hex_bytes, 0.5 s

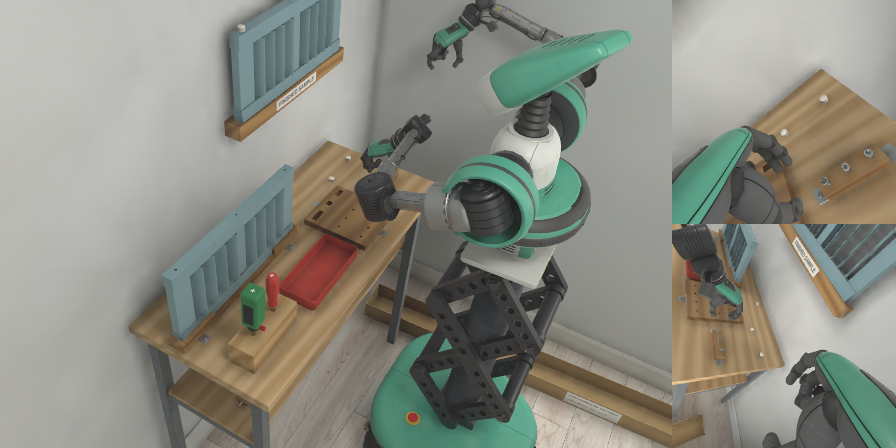R 389 975 1802, 0 100 1, -96 0 -26, 41, tips 16 9 116, 15 85 118, 6 43 74, -9 40 66, -21 39 59. L 199 1190 1543, -1 100 -2, 86 0 -50, 38, tips 15 -20 124, 24 -74 126, 6 -73 125, -10 -40 66, -22 -39 60. Base. Camera 1291, 4 68 74, 100 -6 0

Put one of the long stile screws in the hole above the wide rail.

80080080080080080094980080080080080080080080080080080080080080080090C83D90E8038287FE999800800800800800800800800800800800800800800800800800800
